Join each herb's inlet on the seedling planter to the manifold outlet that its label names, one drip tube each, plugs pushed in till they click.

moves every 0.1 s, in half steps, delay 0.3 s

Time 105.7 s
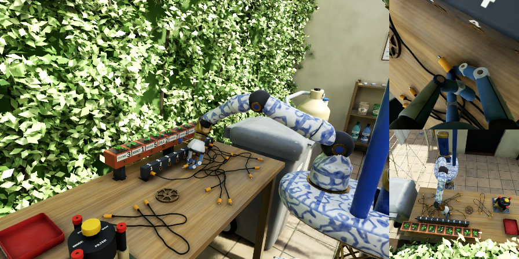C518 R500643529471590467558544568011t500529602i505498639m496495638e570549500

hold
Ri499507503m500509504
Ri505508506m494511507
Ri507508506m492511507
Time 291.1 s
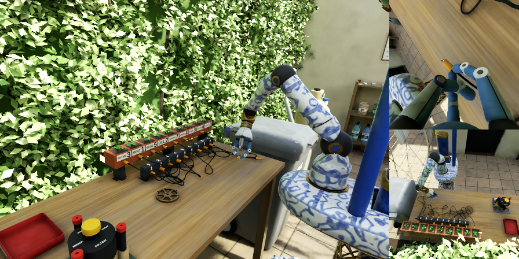C518 R561626537473583450541556572014t500529602i509500643m492500644e593523507

R446486563502582501500
R445488564502582501500e486492467
R442490565503582499500
R438490567503580499500
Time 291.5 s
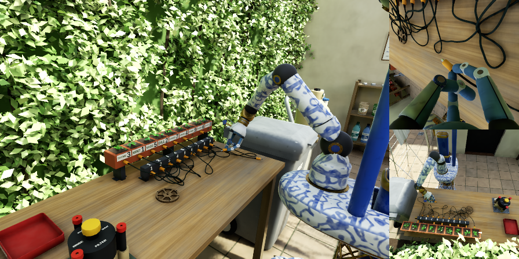C518 R548623552450582475574557536014t500529602i509500643m492501644e594521505

R437492569503578499500
R433494571503574499500
R433500568503564499500
R434506562503550499500
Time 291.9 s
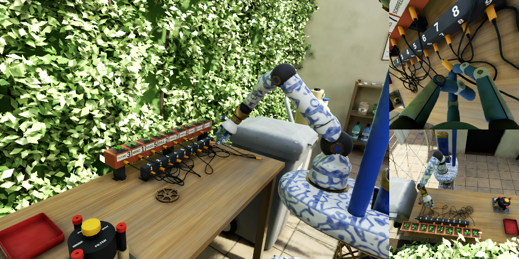C518 R535620567444583508581556487014t500529602i509500643m492501644e589521499

R443512553503532502500
R454514539503514502500e464556510
R476510522
hold
